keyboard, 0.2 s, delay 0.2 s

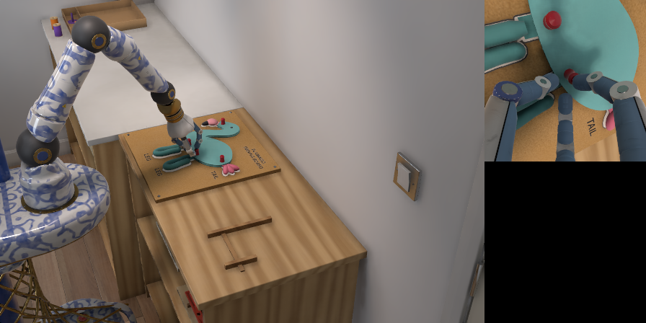R -183 1099 1697, 27 94 21, 90 -18 -39, 19, tips 0 -17 147, 15 9 145, -15 9 147. Base. Camera 1151, -1 56 83, 100 2 0

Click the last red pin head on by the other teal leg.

> r13 x1
